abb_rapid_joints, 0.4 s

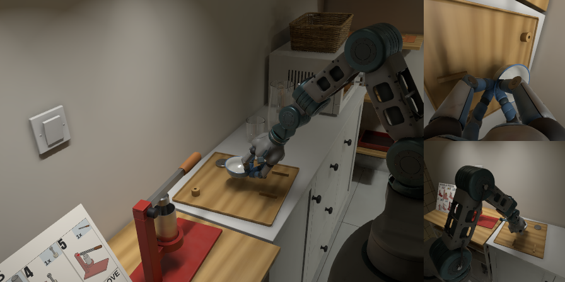R joints 82 -71 25 121 -7 2 27, 550 -219 84, 53 1 -85, 68 -60 42, 6, tips 0 -13 157, 10 0 158, 0 12 157, -12 0 157. Torso joints 591. Camera 20 692 740, 53 -71 -46, -81 -58 -4
MoveAbsJ [82.2,-70.8,25.5,120.9,-6.7,2.2,27.2], vmax, fine, tool0;
g_MoveTo 6.1;
Set_thumb [0.0,-13.4,157.0];
Set_index [10.2,0.0,157.6];
Set_middle [0.0,11.7,157.3];
Set_ring [-12.1,0.0,157.3];
Set_torso [591.2];

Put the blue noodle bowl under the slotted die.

MoveAbsJ [73.4,-86.5,18.7,131.8,9.6,1.7,32.7], vmax, fine, tool0;
g_MoveTo 0.0;
Set_thumb [0.0,-2.0,150.9];
Set_index [-7.8,0.0,146.5];
Set_middle [-1.0,-6.3,147.3];
Set_ring [6.5,0.0,146.9];
Set_torso [589.0];
